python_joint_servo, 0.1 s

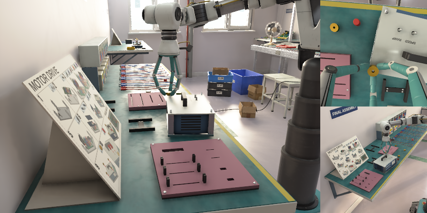R joints 71 37 -75 83 -106 91 168, 570 -143 96, 1 0 -100, 56 83 0, 19, tips 0 -16 198, 13 7 198, -15 8 199. Torso joints 421. Base. Camera 876 765 361, -27 -91 -32, -96 29 -1
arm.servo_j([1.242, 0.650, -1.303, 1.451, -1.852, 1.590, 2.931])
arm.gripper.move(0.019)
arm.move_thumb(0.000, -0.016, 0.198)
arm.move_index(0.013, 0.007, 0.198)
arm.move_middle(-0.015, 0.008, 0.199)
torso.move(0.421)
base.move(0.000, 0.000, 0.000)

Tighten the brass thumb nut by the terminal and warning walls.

arm.servo_j([1.246, 0.649, -1.306, 1.447, -1.848, 1.588, 2.868])
arm.gripper.move(0.005)
arm.move_thumb(0.000, -0.012, 0.197)
arm.move_index(0.007, 0.005, 0.196)
arm.move_middle(-0.010, 0.004, 0.197)
